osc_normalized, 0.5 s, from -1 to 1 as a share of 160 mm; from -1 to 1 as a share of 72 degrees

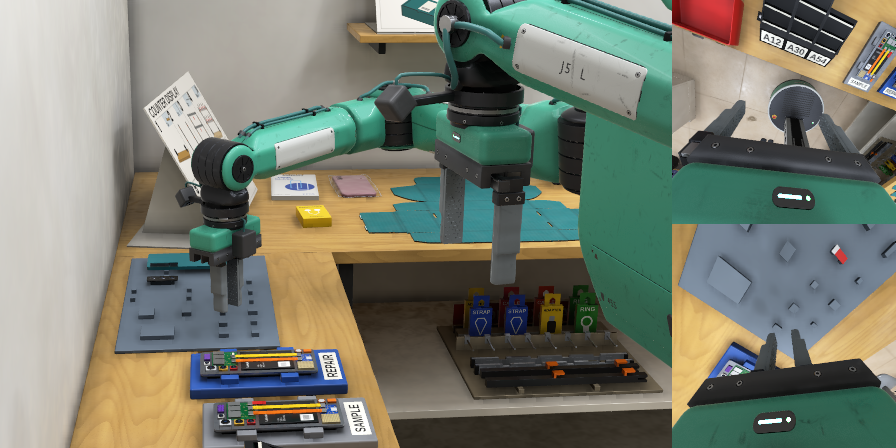R 565 -432 60, -2 0 -100, -77 -64 1, 22. L 449 202 333, 0 0 -100, 0 -100 0, 110. Camera 845 1102 649, -27 -92 -29, -96 28 1

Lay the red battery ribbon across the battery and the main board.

[-0.015, -0.416, -0.002, -0.001, -0.003, 0.297, 0.59, 0.000, 0.000, 0.000, 0.000, 0.000, 0.000, -1.00]
